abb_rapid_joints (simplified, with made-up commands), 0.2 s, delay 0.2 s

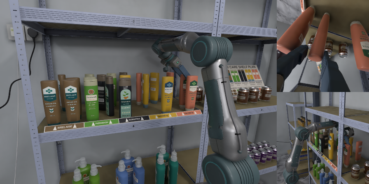R joints -4 13 76 -45 90 91, 554 -141 1220, 6 -70 -71, 100 6 3, 44. Torso joints 43. Base. Camera -295 415 1333, 93 -29 -22, -29 -96 1
MoveAbsJ [-3.7,13.5,75.9,-44.6,89.6,91.1], v10, fine, tool0;
g_MoveTo 44.5;
Set_torso [43.5];
Set_base [0.0,0.0,0.0];

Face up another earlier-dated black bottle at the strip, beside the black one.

MoveAbsJ [-10.8,14.5,72.9,-53.2,96.7,92.1], v200, fine, tool0;
